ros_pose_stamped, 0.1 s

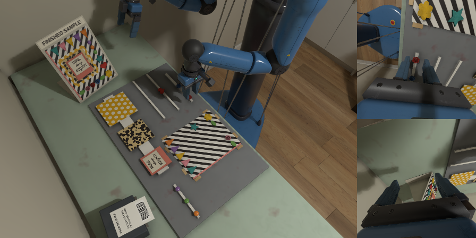R 397 -326 953, 37 0 -93, 0 100 0, 94. L 343 59 858, 0 1 -100, 100 1 0, 35. Base. Camera 768 560 1692, -32 -43 -84, -81 59 0
right_pose: {position: {x: 0.3969, y: -0.3263, z: 0.9532}, orientation: {x: -0.001, y: 0.982, z: 0.000, w: 0.190}}
right_gripper: {position: 0.0940}
left_pose: {position: {x: 0.3434, y: 0.0586, z: 0.8576}, orientation: {x: -0.704, y: -0.710, z: -0.004, w: 0.003}}
left_gripper: {position: 0.0352}
base: {forward: 0.0000, left: 0.0000, turn_left: 0.000}

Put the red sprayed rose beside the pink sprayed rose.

right_pose: {position: {x: 0.3968, y: -0.3261, z: 0.9533}, orientation: {x: -0.001, y: 0.982, z: 0.000, w: 0.190}}
left_pose: {position: {x: 0.3440, y: 0.0558, z: 0.8573}, orientation: {x: -0.704, y: -0.710, z: -0.001, w: 0.001}}
base: {forward: 0.0001, left: 0.0001, turn_left: 0.000}
